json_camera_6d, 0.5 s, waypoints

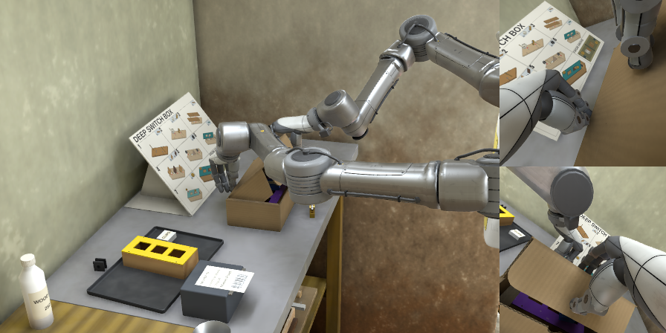R 73 -28 1776, -30 81 51, -90 -41 12, 52, tips 13 16 134, 25 85 135, 7 85 135, -12 85 131. L -55 58 1817, 11 88 46, 44 37 -82, 0, tips 18 -46 133, 25 -54 135, 6 -53 134, -11 -55 131. Base. Camera 1803, -4 -90 -43
{"right": {"position": [0.073, -0.028, 1.776], "rotation": [-0.309, 0.422, -0.852, -0.902, -0.414, 0.123], "gripper": 0.052, "thumb": [0.013, 0.016, 0.134], "index": [0.025, 0.085, 0.135], "middle": [0.007, 0.085, 0.135], "ring": [-0.012, 0.085, 0.131]}, "left": {"position": [-0.055, 0.058, 1.817], "rotation": [0.892, -0.296, 0.342, 0.437, 0.374, -0.818], "gripper": 0.000, "thumb": [0.018, -0.046, 0.133], "index": [0.025, -0.054, 0.135], "middle": [0.006, -0.053, 0.134], "ring": [-0.011, -0.055, 0.131]}, "base": [0.000, 0.000, 0.000]}

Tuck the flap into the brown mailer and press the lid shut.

{"right": {"position": [0.068, 0.004, 1.793], "rotation": [-0.306, 0.424, -0.852, -0.915, -0.378, 0.141], "gripper": 0.051, "thumb": [0.013, 0.017, 0.134], "index": [0.025, 0.085, 0.135], "middle": [0.007, 0.085, 0.135], "ring": [-0.012, 0.086, 0.131]}, "left": {"position": [-0.056, 0.059, 1.817], "rotation": [0.891, -0.296, 0.343, 0.439, 0.373, -0.817], "gripper": 0.000, "thumb": [0.018, -0.046, 0.133], "index": [0.024, -0.053, 0.135], "middle": [0.006, -0.054, 0.135], "ring": [-0.011, -0.056, 0.131]}, "base": [0.000, 0.000, 0.000]}
